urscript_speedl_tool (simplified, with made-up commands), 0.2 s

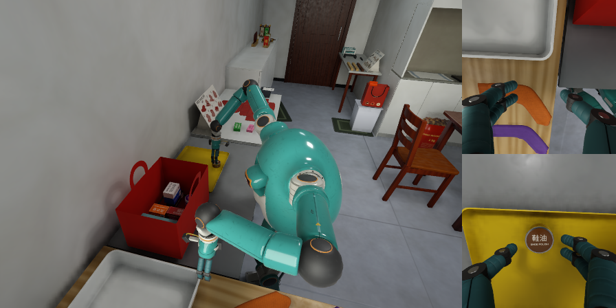R -69 921 1287, 0 100 -1, -15 -1 -99, 69, tips 0 -44 145, 12 43 147, -12 42 146. L -49 755 456, 0 100 0, 25 0 97, 68, tips 0 43 146, 12 -42 147, -12 -42 147. Base. Camera 986, 2 57 82, 100 -3 0

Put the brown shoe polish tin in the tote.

right: speedl(in_tool([-0.002, -0.005, 0.016, 0.00, 0.00, 0.00]), a=5)
right: rq_move(115)
right: set_thumb([0.000, 0.000, 0.000])
right: set_index([0.000, 0.000, 0.000])
right: set_middle([0.000, 0.000, 0.000])
left: speedl(in_tool([0.000, 0.000, 0.000, 0.00, 0.00, 0.00]), a=5)
left: rq_move(117)
left: set_thumb([0.000, 0.000, 0.000])
left: set_index([0.000, 0.000, 0.000])
left: set_middle([0.000, 0.000, 0.000])
set_base([0.000, 0.000, 0.00])
